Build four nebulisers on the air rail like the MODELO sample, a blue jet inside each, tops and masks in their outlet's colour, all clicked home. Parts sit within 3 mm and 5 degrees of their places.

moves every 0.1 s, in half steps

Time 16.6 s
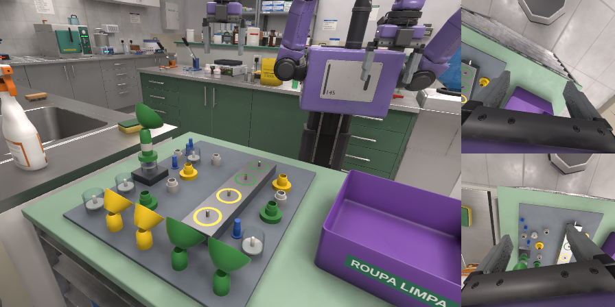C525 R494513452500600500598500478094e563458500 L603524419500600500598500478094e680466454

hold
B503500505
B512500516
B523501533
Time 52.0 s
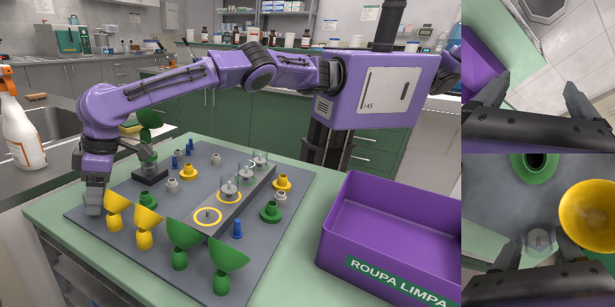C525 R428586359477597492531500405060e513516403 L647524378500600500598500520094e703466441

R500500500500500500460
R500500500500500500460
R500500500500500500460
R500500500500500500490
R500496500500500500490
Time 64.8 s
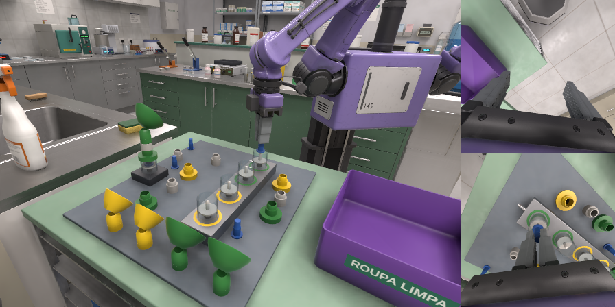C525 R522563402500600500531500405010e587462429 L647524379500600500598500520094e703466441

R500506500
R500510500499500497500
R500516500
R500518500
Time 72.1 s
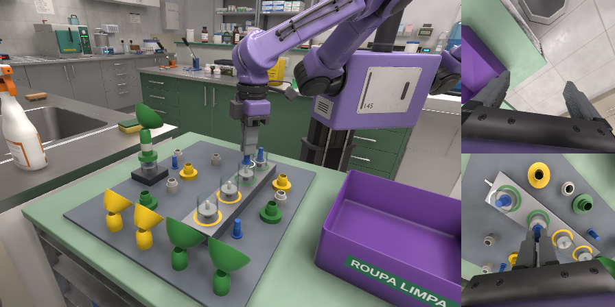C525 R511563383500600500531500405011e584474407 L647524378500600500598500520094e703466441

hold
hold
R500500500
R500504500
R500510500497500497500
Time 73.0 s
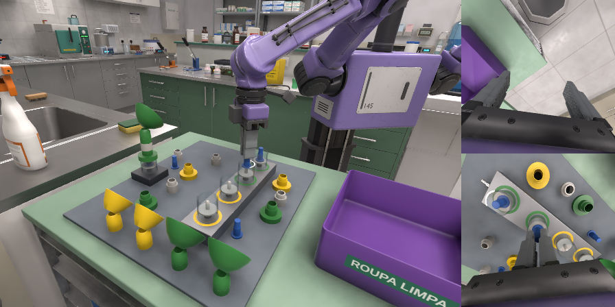C525 R512566383501600498531498405011e582473407 L647524379500600500598500520094e703466441

R502526501
R500524500
R500518500
hold
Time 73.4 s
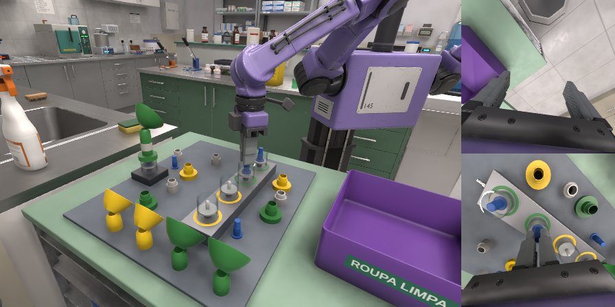C525 R512570383502600498531498405011e581474405 L647524378500600500598500520094e703466441

hold
hold
R500500500500500500514
hold
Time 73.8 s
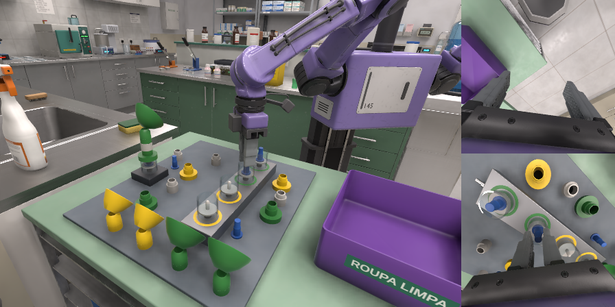C525 R512571383501600498531498405025e581474405 L647524379500600500598500520094e703466441

hold
hold
R499488502
R497468503e510496509
R477452513499500504503e508492513
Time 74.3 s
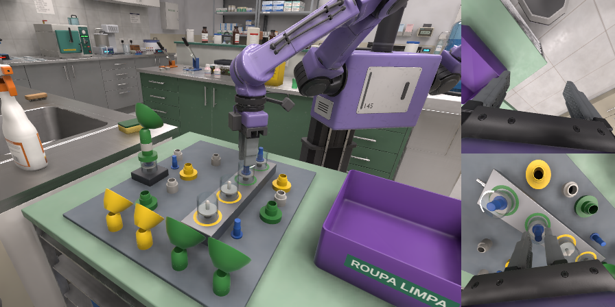C525 R511569384502600498531498405025e581474406 L647524378500600500598500520094e703466441

R446446529496500511500
R415456548496500518500
R392474562494502523500
R377488567494502525500e446494491
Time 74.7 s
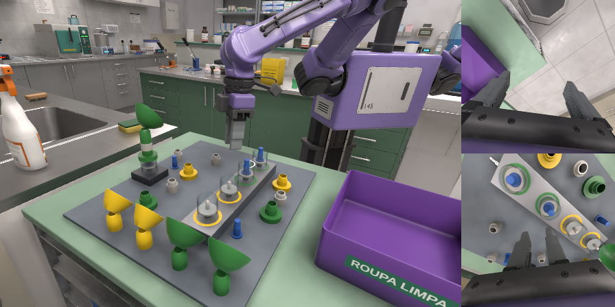C525 R500561390493600496531498405028e579472407 L647524379500600500598500520094e703466441

R372496570493500527500e436496490
R372500570493500529500e428496494
R372500570495500530500e422494502
R379514568493502529500e414496506
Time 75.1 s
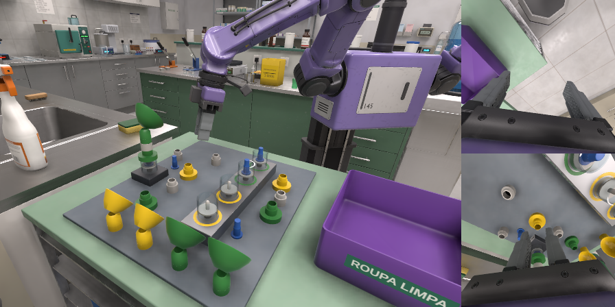C525 R479561401479597492531499405028e567471406 L647524378500600500598500520094e703466441

R392538562494502525500
R417560549496500520500
R448570529498500514500
R475558513
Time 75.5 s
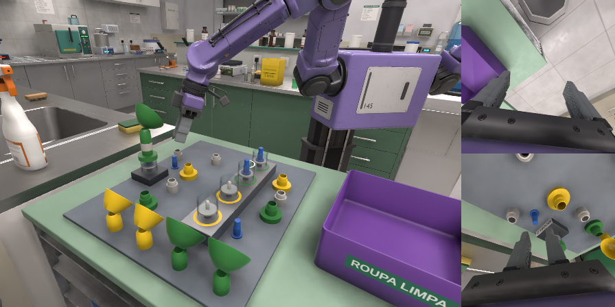C525 R464569410468594489531499405028e552471408 L647524379500600500598500520094e703466441

R492536504
hold
hold
hold
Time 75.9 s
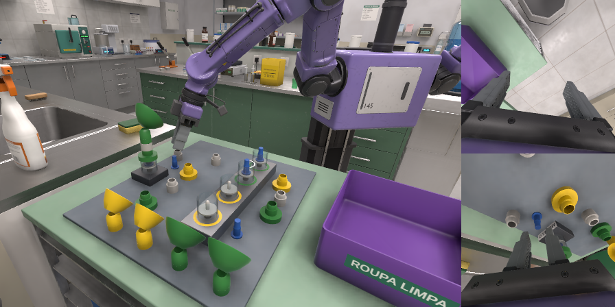C525 R463573410466593489531500405028e549472409 L647524378500600500598500520094e703466441

hold
R494516498
R489534496
R483546494
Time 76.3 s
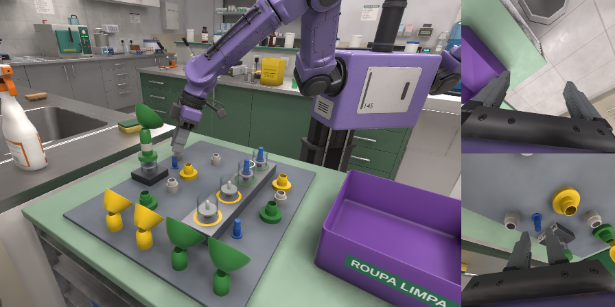C525 R462576410466593489531500405028e547472409 L647524379500600500598500520094e703466441

R483546494
R487532496
R494516498
hold
